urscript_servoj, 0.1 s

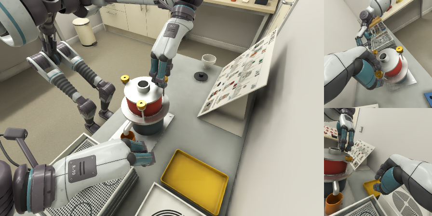R joints -39 115 70 83 153 -41 -52, 857 -357 180, 15 46 -87, 69 58 43, 15, tips 21 40 153, 30 76 154, 6 75 154. L joints 124 24 -72 84 102 -72 -24, 786 -94 220, 0 -1 -100, -11 99 -1, 36, tips 22 -30 153, 34 -86 155, 9 -86 155. Torso joints 287. Base. Camera 978 -442 540, -31 55 -77, 86 50 1
servoj([-0.6881, 2.0093, 1.2172, 1.4436, 2.6683, -0.7090, -0.9015]) # right
rq_move(223) # right
set_thumb([0.021, 0.040, 0.153]) # right
set_index([0.030, 0.076, 0.154]) # right
set_middle([0.006, 0.075, 0.154]) # right
servoj([2.1667, 0.4149, -1.2554, 1.4689, 1.7736, -1.2621, -0.4200]) # left
rq_move(178) # left
set_thumb([0.022, -0.030, 0.153]) # left
set_index([0.034, -0.086, 0.155]) # left
set_middle([0.009, -0.086, 0.155]) # left
set_torso([0.287])
set_base([0.000, 0.000, 0.0000])

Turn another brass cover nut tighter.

set_thumb([0.022, 0.040, 0.153]) # right
set_middle([0.006, 0.076, 0.154]) # right
servoj([2.1701, 0.4135, -1.2529, 1.4665, 1.7759, -1.2660, -0.4195]) # left
rq_move(177) # left
set_thumb([0.021, -0.030, 0.153]) # left
set_middle([0.008, -0.086, 0.155]) # left
set_base([0.000, 0.000, 0.0001])
